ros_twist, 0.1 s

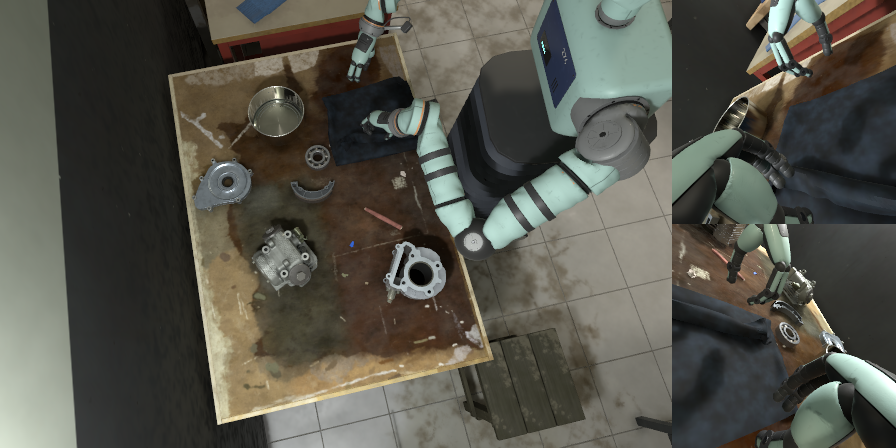R 489 -160 78, 0 5 -100, 65 76 4, 30, tips 12 18 104, 18 60 105, 3 61 106. L 463 21 78, -1 3 -100, -82 58 2, 30, tips 12 -18 105, 18 -61 105, 3 -60 105. Base. Camera 633 538 1145, -3 -26 -97, -100 10 1

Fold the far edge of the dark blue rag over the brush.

right_twist: {linear: {x: -0.107, y: -0.020, z: -0.020}, angular: {x: -0.04, y: 0.00, z: 0.03}}
right_gripper: {position: 0.030}
right_thumb: {thumb_x: 0.000, thumb_y: 0.000, thumb_z: 0.000}
right_index: {index_x: 0.000, index_y: 0.000, index_z: 0.000}
right_middle: {middle_x: 0.000, middle_y: 0.000, middle_z: 0.000}
left_twist: {linear: {x: 0.118, y: -0.117, z: -0.021}, angular: {x: 0.00, y: 0.00, z: -0.05}}
left_gripper: {position: 0.031}
left_thumb: {thumb_x: 0.000, thumb_y: 0.000, thumb_z: 0.000}
left_index: {index_x: 0.000, index_y: 0.000, index_z: 0.000}
left_middle: {middle_x: 0.000, middle_y: 0.000, middle_z: 0.000}
cmd_vel: {linear: {x: 0.000, y: 0.000}, angular: {z: 0.00}}
